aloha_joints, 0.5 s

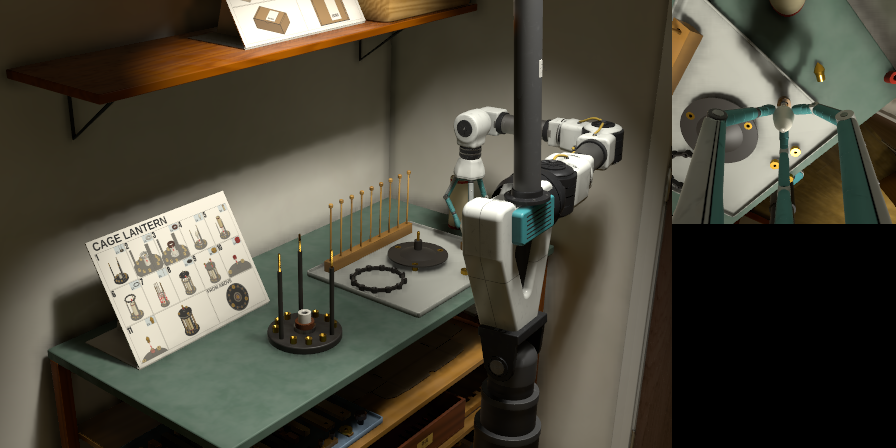R joints 95 88 -92 86 -91 88 -11, 450 -572 77, 0 -1 -100, -99 -16 0, 28, tips 0 -21 199, 17 10 199, -17 10 199. Torso joints 299. Base. Camera -777 1592 1108, 57 -73 -38, -79 -61 0
[1.657, 1.529, -1.614, 1.494, -1.580, 1.532, -0.192, 0.16, 0.000, -0.021, 0.199, 0.017, 0.010, 0.199, -0.017, 0.010, 0.199, 0.299, 0.000, 0.000, 0.000]

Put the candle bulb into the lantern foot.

[1.689, 1.474, -1.525, 1.719, -1.567, 1.654, 0.064, 0.07, 0.000, -0.014, 0.197, 0.007, 0.004, 0.196, -0.007, 0.005, 0.196, 0.299, 0.000, 0.000, 0.000]
